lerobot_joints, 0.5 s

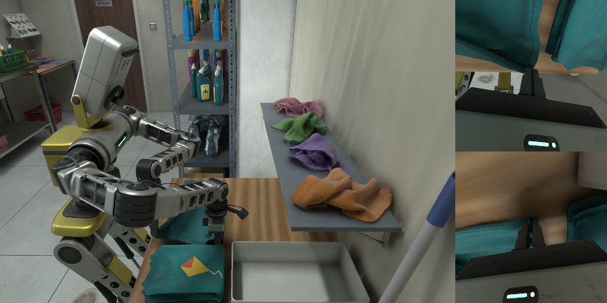R joints 100 41 -117 101 -85 67 57, 446 -180 846, 0 5 -100, -1 -100 -5, 7. L joints 75 -16 -85 97 -109 90 105, 245 -193 898, 2 -21 -98, -10 -97 20, 2. Torso joints 373. Base. Camera 497 -945 1559, -2 89 -45, 100 2 -1
{"right_j1.pos": 99.6, "right_j2.pos": 41.5, "right_j3.pos": -116.5, "right_j4.pos": 101.0, "right_j5.pos": -84.8, "right_j6.pos": 66.5, "right_j7.pos": 57.0, "right_grip.pos": 7, "left_j1.pos": 74.5, "left_j2.pos": -15.8, "left_j3.pos": -84.9, "left_j4.pos": 96.6, "left_j5.pos": -109.1, "left_j6.pos": 90.0, "left_j7.pos": 104.5, "left_grip.pos": 2, "t1.pos": 372.5, "forward.pos": 0.0, "left.pos": 0.0, "turn_left.pos": 0.0}

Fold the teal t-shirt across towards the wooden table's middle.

{"right_j1.pos": 99.5, "right_j2.pos": 41.4, "right_j3.pos": -116.6, "right_j4.pos": 100.9, "right_j5.pos": -84.9, "right_j6.pos": 66.4, "right_j7.pos": 57.0, "right_grip.pos": 7, "left_j1.pos": 73.4, "left_j2.pos": -15.3, "left_j3.pos": -85.3, "left_j4.pos": 96.9, "left_j5.pos": -108.9, "left_j6.pos": 89.3, "left_j7.pos": 104.6, "left_grip.pos": 0, "t1.pos": 372.5, "forward.pos": -0.1, "left.pos": 0.0, "turn_left.pos": 0.0}
